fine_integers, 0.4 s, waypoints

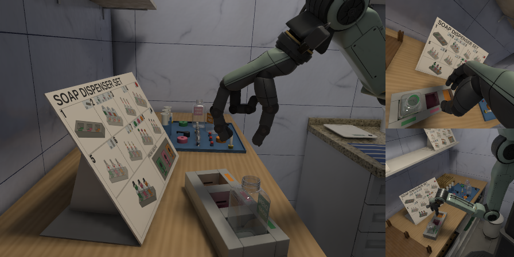R 396 269 188, 0 0 -100, 100 -9 0, 42, tips 20 25 148, 31 87 150, 8 86 150, -14 48 80. Base. Camera 295 766 341, 36 -89 -28, -92 -39 4
39637,26871,18805,-23156,-21225,-98,4237,1969,2519,14824,3098,8684,15007,778,8648,14957,-1364,4848,7998,0,0,0

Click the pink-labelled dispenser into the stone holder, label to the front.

46918,13180,19783,-21685,-22781,-133,4260,1905,2486,14825,3101,8748,14963,799,8726,14972,-1362,4850,8012,8,0,4
